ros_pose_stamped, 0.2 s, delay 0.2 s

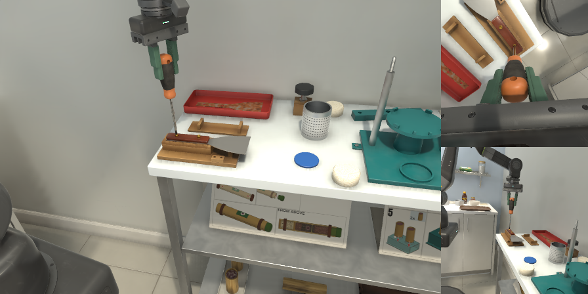R 523 -55 216, 0 0 -100, -92 38 0, 31. Base. Camera -61 -446 492, 74 34 -58, 39 -92 -5
pose: {position: {x: 0.5229, y: -0.0551, z: 0.2157}, orientation: {x: 0.556, y: -0.831, z: 0.000, w: 0.001}}
gripper: {position: 0.0309}
base: {forward: 0.0000, left: 0.0000, turn_left: 0.000}

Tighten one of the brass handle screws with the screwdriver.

pose: {position: {x: 0.5240, y: -0.0564, z: 0.2141}, orientation: {x: 0.136, y: -0.991, z: -0.001, w: -0.002}}
gripper: {position: 0.0214}
base: {forward: -0.0002, left: 0.0000, turn_left: 0.000}
